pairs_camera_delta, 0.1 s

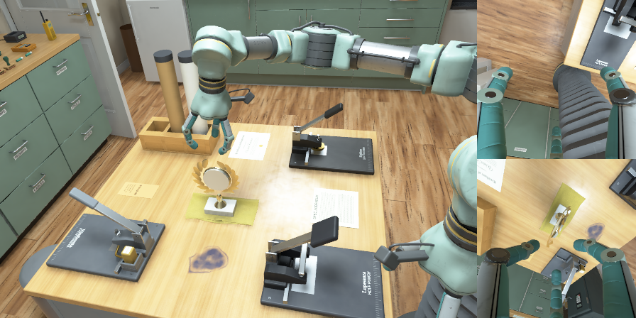R -69 -43 898, -7 76 64, -22 61 -76, 62, tips 0 -39 147, 34 20 147, -34 20 147. L 275 201 501, 8 79 61, -52 -49 70, 142, tips 0 82 147, 71 -41 147, -71 -41 147. Camera 756, -8 -79 -61

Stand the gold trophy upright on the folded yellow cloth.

done
